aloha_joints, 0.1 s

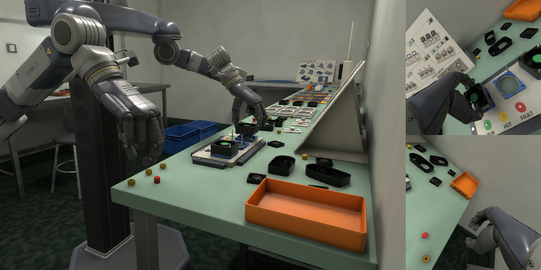R joints 84 61 -61 104 61 -86 4, 450 -416 100, 0 0 -100, 100 0 0, 23, tips 15 28 124, 24 66 126, 6 66 125, -10 40 66, -22 39 59. L joints 29 70 -81 108 37 -92 69, 487 59 62, 0 0 -100, -100 1 0, 55, tips 14 -12 124, 24 -82 125, 6 -82 125, -10 -43 56, -22 -42 51. Torso joints 476. Base. Camera 775 -791 267, -45 85 -26, 88 47 0
[0.498, 1.219, -1.414, 1.881, 0.648, -1.609, 1.211, 0.57, 0.014, -0.012, 0.124, 0.024, -0.082, 0.125, 0.006, -0.082, 0.125, -0.010, -0.043, 0.056, -0.022, -0.042, 0.051, 1.469, 1.058, -1.057, 1.821, 1.067, -1.494, 0.067, 0.24, 0.015, 0.028, 0.124, 0.024, 0.066, 0.126, 0.006, 0.066, 0.125, -0.010, 0.040, 0.066, -0.022, 0.039, 0.059, 0.476, 0.000, 0.000, 0.000]

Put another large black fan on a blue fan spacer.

[0.506, 1.194, -1.441, 1.876, 0.617, -1.587, 1.214, 0.41, 0.015, -0.035, 0.120, 0.023, -0.070, 0.124, 0.006, -0.070, 0.123, -0.011, -0.044, 0.055, -0.022, -0.042, 0.051, 1.469, 1.058, -1.057, 1.820, 1.067, -1.494, 0.067, 0.24, 0.015, 0.028, 0.124, 0.024, 0.066, 0.125, 0.006, 0.066, 0.125, -0.010, 0.040, 0.066, -0.021, 0.039, 0.060, 0.476, 0.000, 0.000, 0.000]
